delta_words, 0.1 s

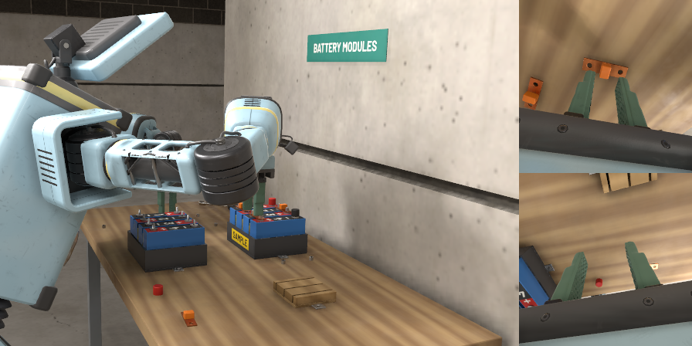R -7 299 1267, -1 100 -1, 42 0 -91, 48. L -273 433 1779, -1 100 0, -75 0 -66, 27. Base. Camera 495, 0 17 98, 100 -3 0

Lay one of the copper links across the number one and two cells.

R right 0 L left 2 down 27 away 3 tipaway 0 B500500500
